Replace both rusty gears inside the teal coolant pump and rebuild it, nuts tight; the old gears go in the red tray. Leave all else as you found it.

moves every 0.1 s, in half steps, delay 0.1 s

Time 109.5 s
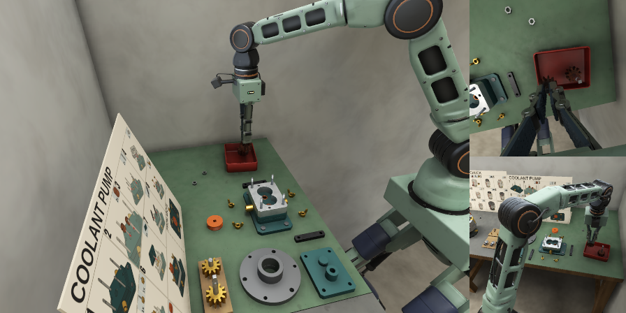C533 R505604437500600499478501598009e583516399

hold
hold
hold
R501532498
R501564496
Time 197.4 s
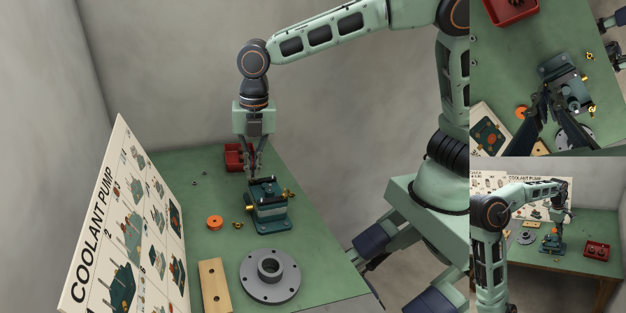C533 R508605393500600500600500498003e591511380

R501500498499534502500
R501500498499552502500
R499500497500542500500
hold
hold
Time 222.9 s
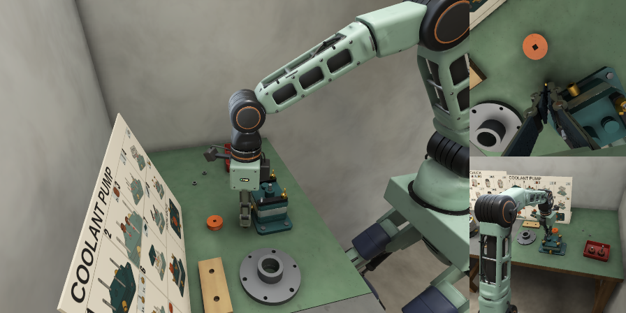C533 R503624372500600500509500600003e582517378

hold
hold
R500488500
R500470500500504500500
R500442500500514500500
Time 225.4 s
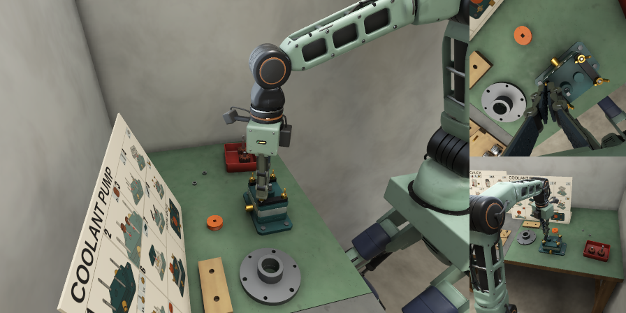C533 R512604374500600500525500597003e596508381

hold
hold
R500506500500550500500
R500506500500600500500
R500506500500618500500
R500504500500620500500
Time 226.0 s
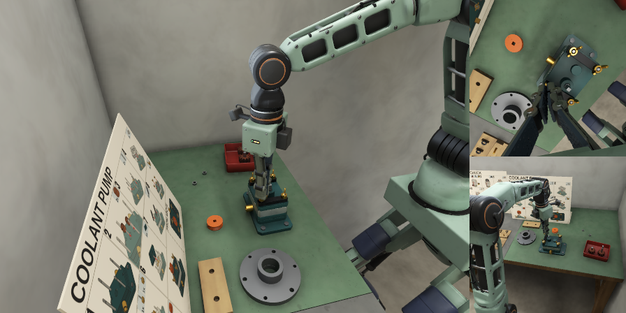C533 R512604374500600500548500588002e596509379

R499500502500620500500
R499494502498614499500
R499494502500572500500
R500494500500526500500
hold
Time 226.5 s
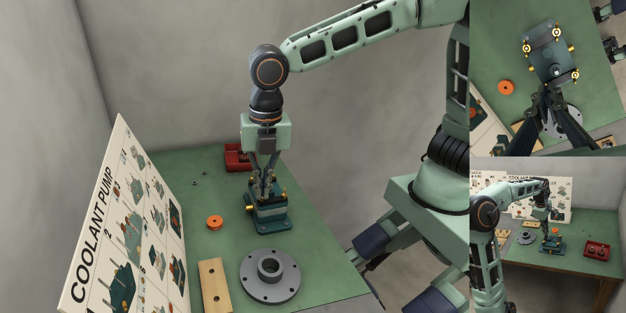C533 R512604374500600500600500502003e596509375

hold
R499494502499500502510
R499494502499500502506
hold
R501502498
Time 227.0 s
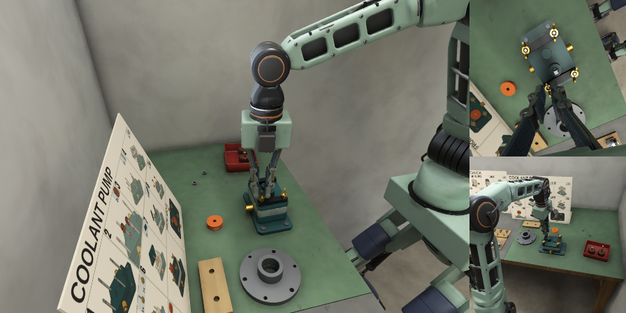C533 R512603374499600500600501497012e597509376

R501500498
R503492499
R503486499
R516484497
R527486495501500498488
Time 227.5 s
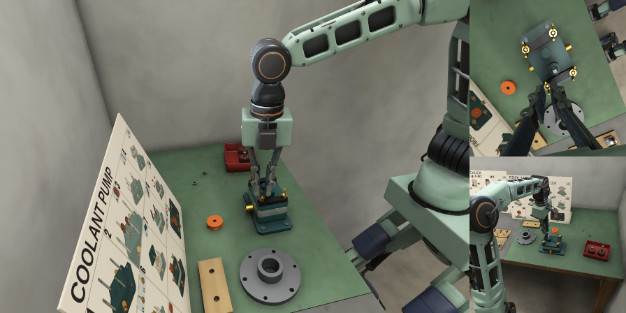C533 R512602374499600500600501497012e597509376

R534490495
R531500492500498500500
R510518478500492500500
R482532466500486500500
R454526473500482500500
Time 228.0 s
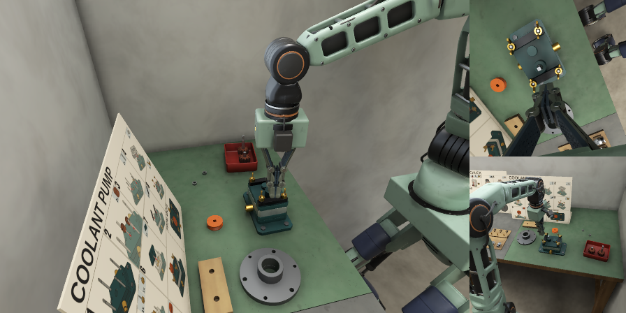C533 R518602370500600500600500501000e603506377

R441508494500482500500
R443500524500482500500
R461502550500482500500
R495500562499482502500
R525496554499482502500
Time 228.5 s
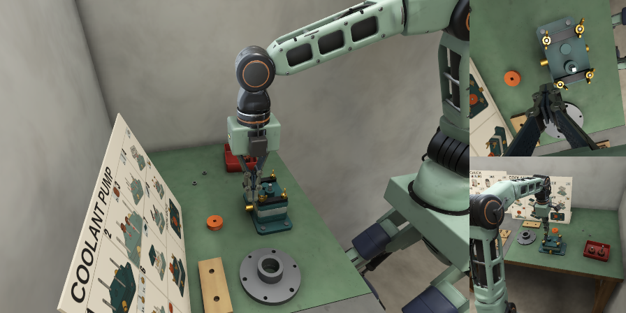C533 R506605372500600500599500517000e591512375

R539480521500480500500
R539468491501480498500
R546476468500482500500
R548496460500482500500
R524518458501482498500
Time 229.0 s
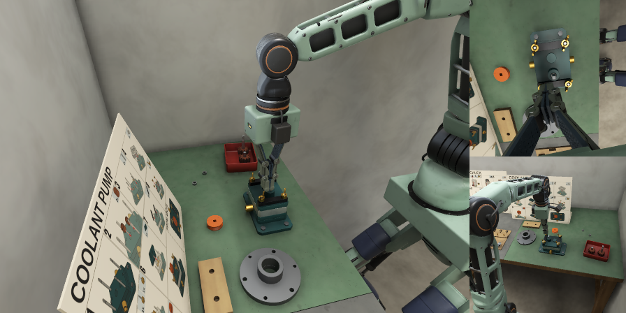C533 R517600375499600500593501536000e600507379

R487530459501482498500
R455524471500482500500
R439508493500482500500
R444502525500482500500
R463502550500482500500
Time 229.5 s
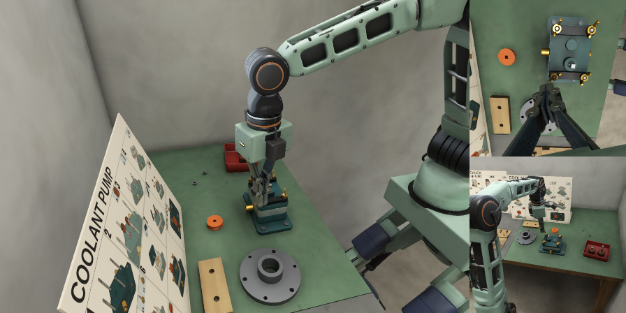C533 R509605368500600500586499552000e594510376

R495500560499482502500
R524496551499480502500
R537480522499482502500
R539468491500482500500
R546478466501480498500
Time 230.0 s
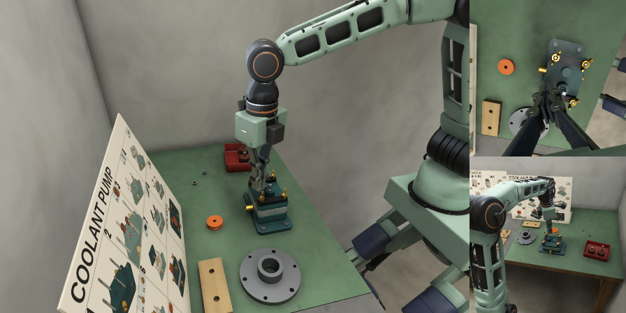C533 R512602379499600499575501566000e595509380

R548496460503480499500
R524516458500482500500
R488530457500482500500
R454526473501482498500
R439510493501482498500
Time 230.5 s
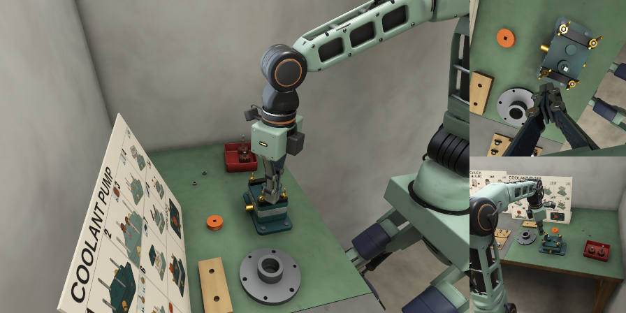C533 R516605368500600500562500578000e601507379

R446500525498482499500
R461500550499482502500
R495500560499482502500
R523496553499482502500
R538480524500482500500
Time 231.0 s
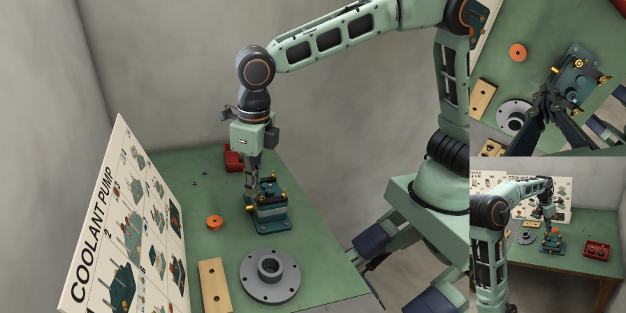C533 R507605375500600500549500587000e591511380

R539468486500482500500
R546478466500482500500
R548494462502480501500
R524516458501480498500
R488530457501482498500
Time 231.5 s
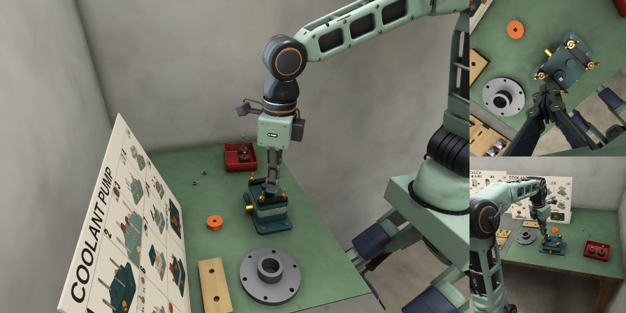C533 R519601372499600500531500595000e602506382

R454526473501482498500
R439510491500482500500
R444502525498482499500
R461500550497482501500
R495500560499482502500
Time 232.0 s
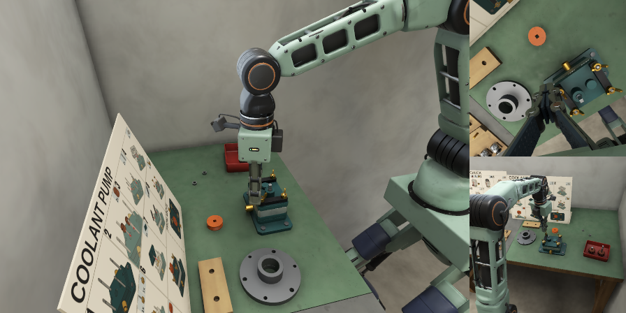C533 R507605371501600500514500599000e591511379

R525496556501482503500
R537482522502482501500
R540468489500482500500
R548476466500480500500
R548494460500480500500
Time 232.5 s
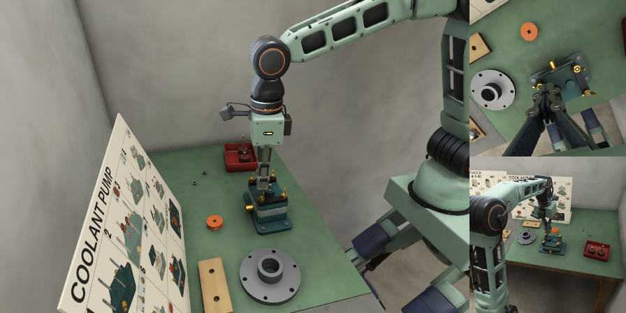C533 R514601377499600500497500600000e597508384

R522518457501482498500
R487532459501482498500
R455526471501482498500
R439508493500482500500
R444500525500482500500
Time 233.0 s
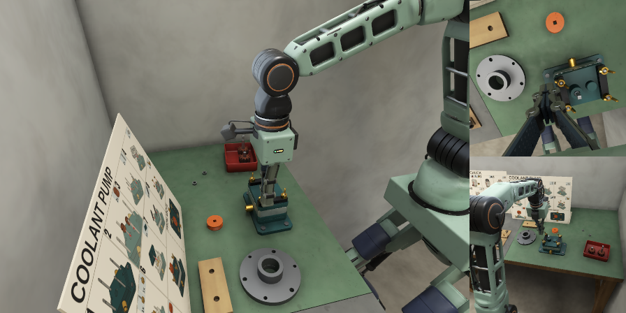C533 R513605367500600500479500598000e597508381

R463500549499482502500
R494500559499482502500
R523496555499482502500
R539482521500482500500
R541468491500482500500
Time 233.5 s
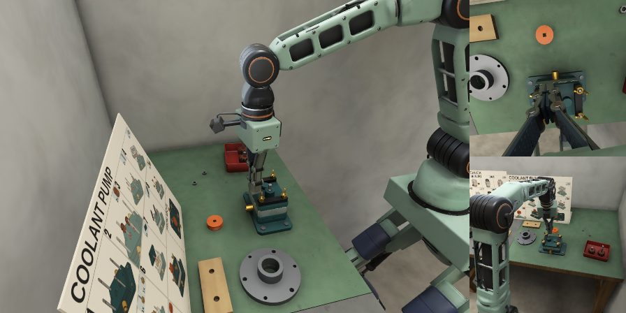C533 R510605379500600500463500593000e592510385

R544476467502480501500
R548496460503482499500
R522518457501482498500
R487530459500482500500
R454526473500482500500
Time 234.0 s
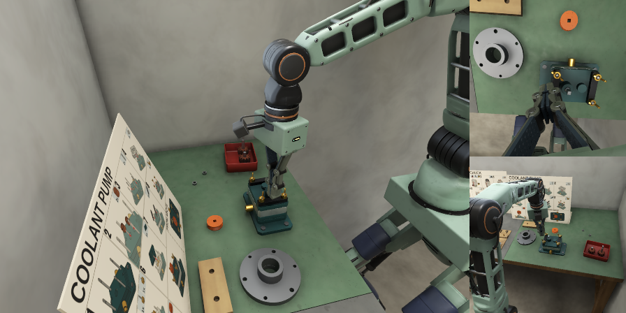C533 R518603370500600500446499584000e601506384

R439510491498482499500
R444502525498482499500
R460500552500482500500
R495498562499482502500
R526496552499480502500
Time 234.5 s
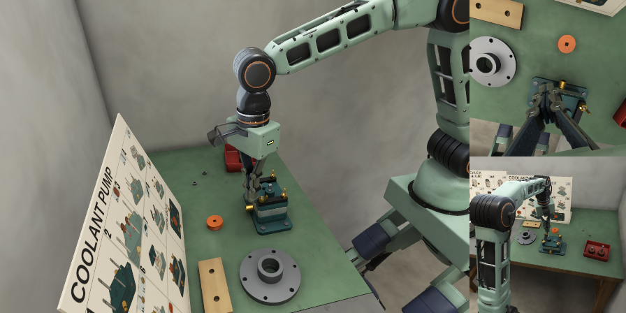C533 R506605374501600500433500574000e590511384

R539480522502482501500
R535470491502484501500
R521478482500488500500
hold
hold
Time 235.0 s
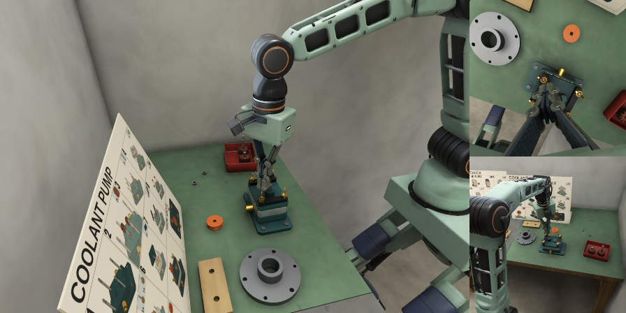C533 R514601377500600500423500564000e598507387

hold
R526498482500494500500
R543502464500486500500
R524516456502480501500
R487530459500480500500
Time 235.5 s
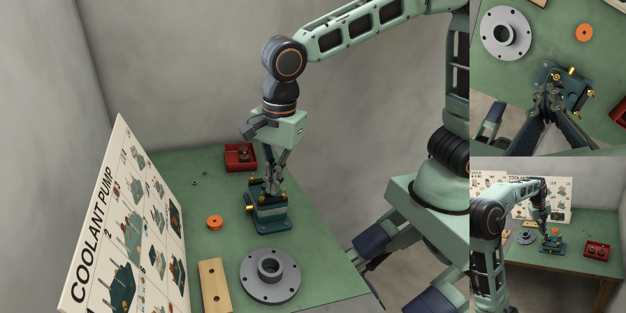C533 R519601372499600500419500558000e601506386

R456526474501482498500
R439508493500482500500
R444500525498482499500
R460500552499482502500
R497500561499482502500
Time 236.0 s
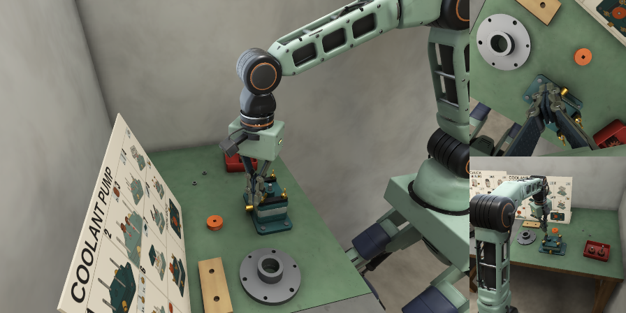C533 R508605369500600500410500544000e591511385

R524496551499482502500
R533484516500482500500
R527474478502482501522
R515484469502488501500
R506498483
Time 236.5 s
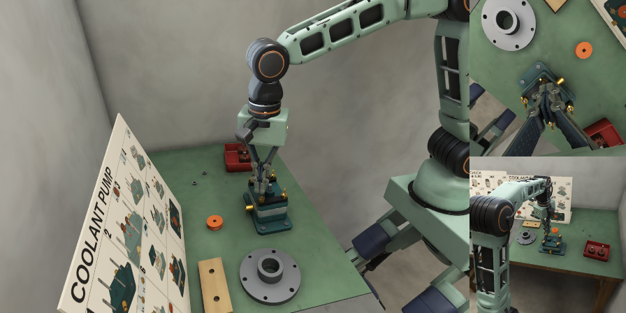C533 R512602375499600500404499527000e595508388

R500506494
hold
R501500498
hold
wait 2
R500512500500478500500
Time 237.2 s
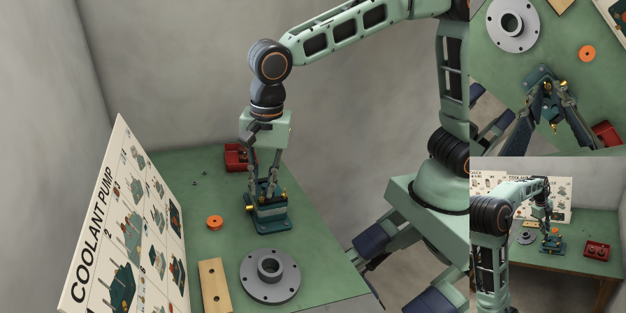C533 R512602374500600500404500526022e596508387

R500522500500458500478
R499516502500468500500
R499504502
hold
hold
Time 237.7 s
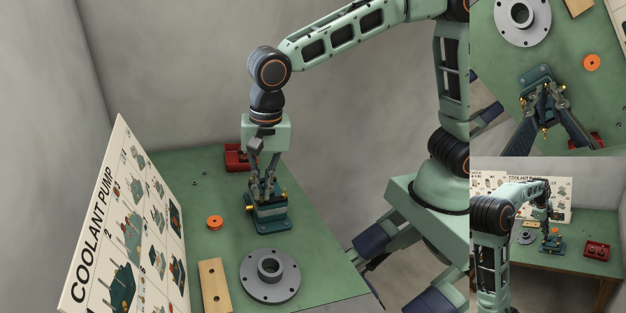C533 R512605374500600500400500506003e595508388

hold
R500500500500508500500
R500500500500542500500
R500500500500580500500
R500500500500598500500
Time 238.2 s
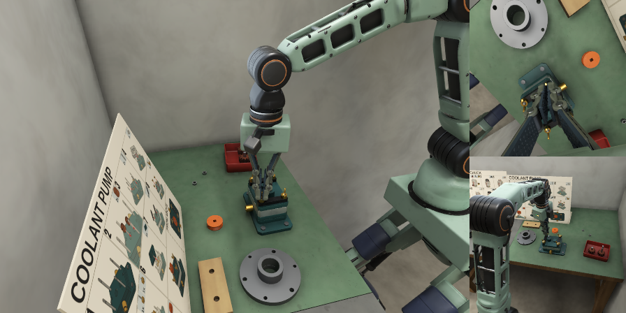C533 R512605374500600500402500519003e595508387

R500500500500600500500
R500500500498598499500
R500500500498600499500
R500500500500602500500
R500500500500600500500
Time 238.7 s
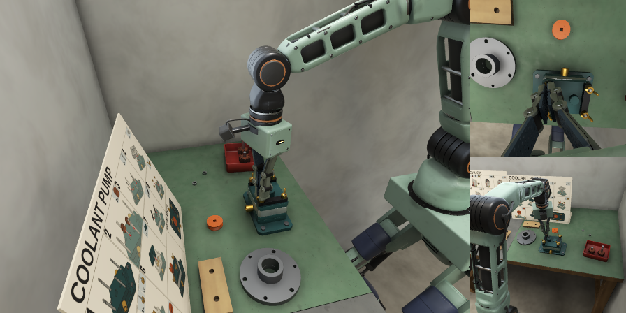C533 R512605374500600500457500591003e595508384

R500500500500600500500
R500500500500598500500
R500500500500584500500
R499500502500570500500
R499500502500566500500
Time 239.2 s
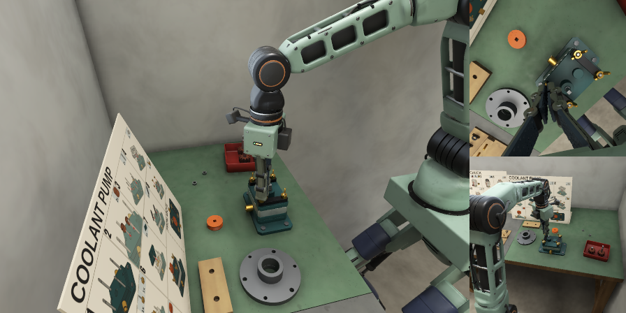C533 R512605374500600500538500592003e596509381

R499500502500566500500
R499500502500564500500e502502484
R499500502500566500500
R499500502500566500500
R499500502500564500500
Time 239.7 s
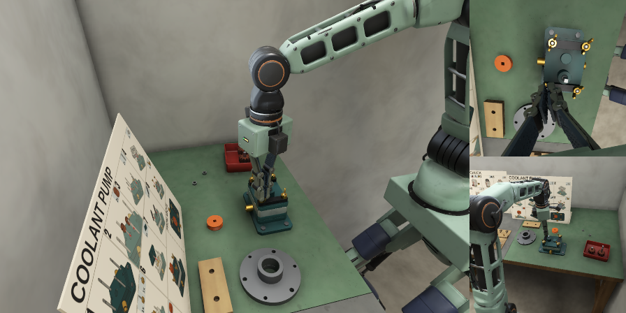C533 R512605374500600500584500555003e596509378

R499500502500542500500
hold
hold
R499500502500534500500
R499500502500556500500
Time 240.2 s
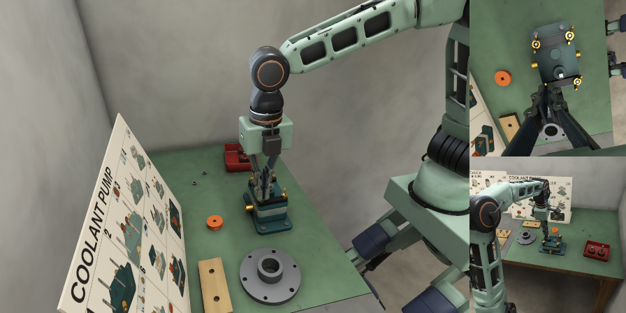C533 R512605374500600500597500524003e596509377

R499500502500544500500
hold
hold
R499502502500506500512
hold
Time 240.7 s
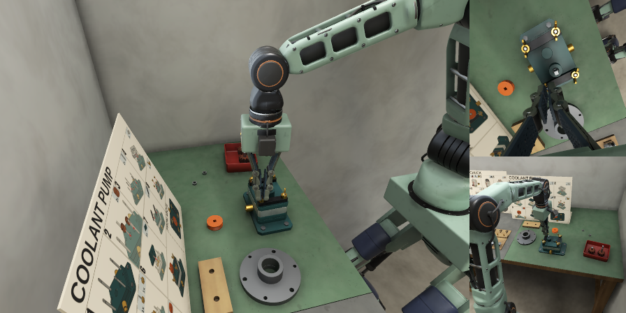C533 R512605374500600500600500500004e596509376

hold
R501500498
hold
hold
R501488498
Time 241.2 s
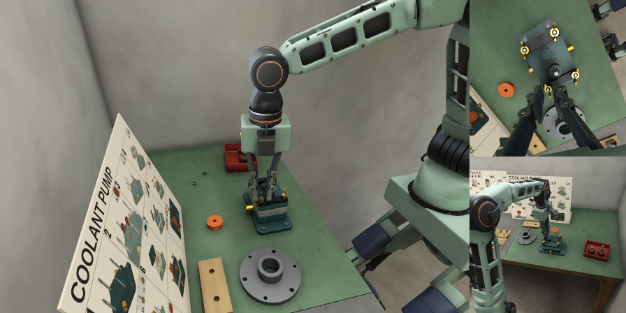C533 R512605374500600500600500498018e596509376

R498472499500494500534
R492448499500458500500
R481438500500422500500
R453476500500404500500
R428526500500400500500
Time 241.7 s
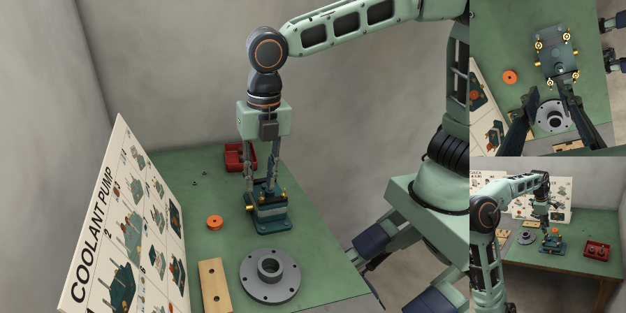C533 R510596374500600500596500527042e596509377

R418562498501400498500
R423572500500400500500
R430576500499402502500
R437576499499400502500
R454568498499400502500
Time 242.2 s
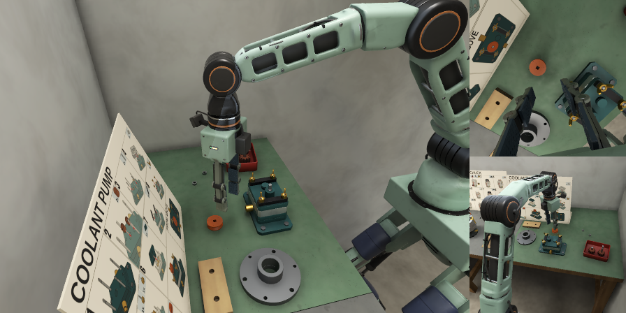C533 R491609374501600500534500594052e576521378

R473554499499408502500
R489530500499442502500
hold
hold
hold
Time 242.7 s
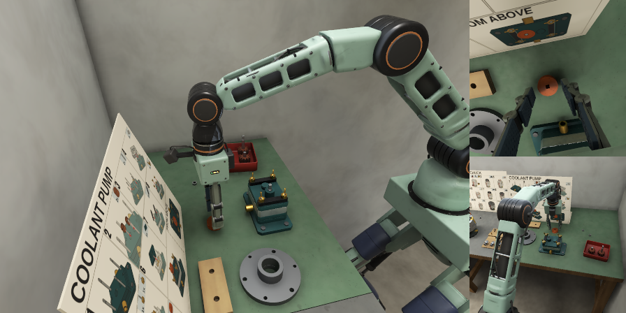C533 R484621374500600500471500596052e568528382

R498510499
R498522499500502500500
R498526499
R500520500
R502512501
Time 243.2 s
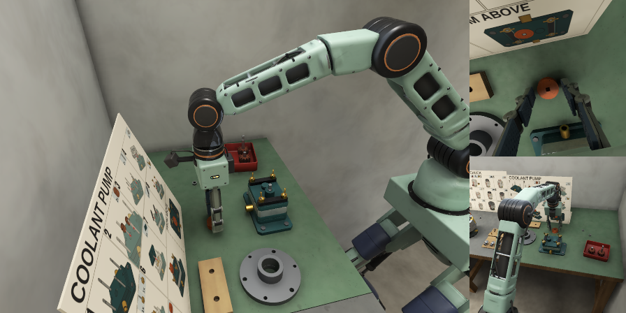C533 R483624374500600500472500596052e567529381

hold
hold
R500500500500500500460
R500500500500500500460
R500500500500500500460
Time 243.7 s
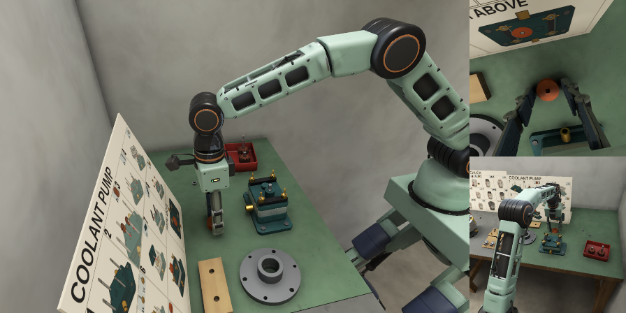C533 R484626374500600500472500596051e567530381

R500500500500500500460
R500500500500500500490
R500500500500500500490
R500500500500500500490
hold
